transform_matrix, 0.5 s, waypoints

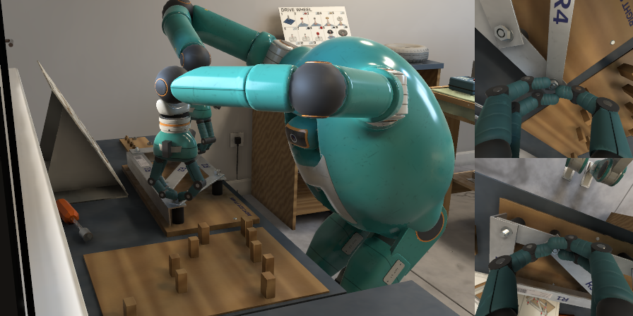R 379 -130 59, 1 -1 -100, -37 93 -1, 0, tips 0 -11 130, 12 0 127, -12 13 132. L 519 172 59, 0 0 -100, -72 69 0, 0, tips 0 11 130, 12 -13 132, -12 0 127. Base. Camera 830 1262 504, -36 -88 -30, -93 37 1
right matrix: -0.927 -0.374 0.005 0.379 -0.374 0.927 -0.007 -0.130 -0.002 -0.008 -1.000 0.059; gripper: 0.000; thumb: 0.000 -0.011 0.130; index: 0.012 0.000 0.127; middle: -0.012 0.013 0.132
left matrix: -0.692 -0.722 0.000 0.519 -0.722 0.692 -0.004 0.172 0.003 -0.002 -1.000 0.059; gripper: 0.000; thumb: 0.000 0.011 0.130; index: 0.012 -0.013 0.132; middle: -0.012 0.000 0.127
base: 0.000 0.000 0.000

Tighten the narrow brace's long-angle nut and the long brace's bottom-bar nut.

right matrix: -0.799 0.602 0.007 0.380 0.602 0.799 -0.005 -0.124 -0.009 0.000 -1.000 0.059; thumb: 0.000 -0.002 0.123; index: 0.012 0.000 0.126; middle: -0.012 0.001 0.126
left matrix: -0.720 -0.694 -0.002 0.520 -0.694 0.720 -0.004 0.173 0.005 -0.001 -1.000 0.058; gripper: 0.012; thumb: 0.000 0.018 0.129; index: 0.012 -0.019 0.131; middle: -0.012 -0.010 0.128
